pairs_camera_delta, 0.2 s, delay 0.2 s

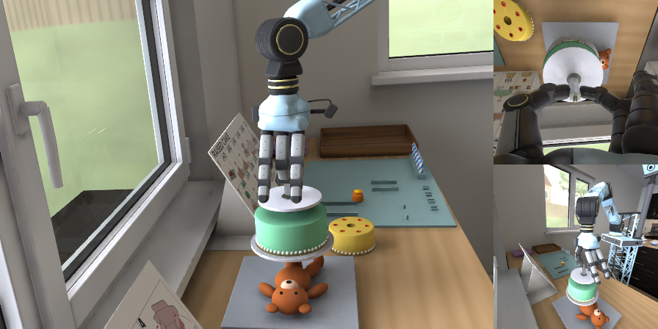R 84 29 1064, 7 96 26, -22 27 -94, 11, tips 0 -20 158, 30 107 170, 0 15 160, -30 109 170. Camera 1398, -9 -95 -31

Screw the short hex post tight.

position x=-2 y=-1 z=+0 rotation rx=+3.6 ry=+40.4 rz=+13.2 grip=-11 thumb thumb_x=+0 thumb_y=+7 thumb_z=-3 index index_x=+0 index_y=-7 index_z=+4 middle middle_x=+0 middle_y=-11 middle_z=-5 ring ring_x=+0 ring_y=-1 ring_z=+1
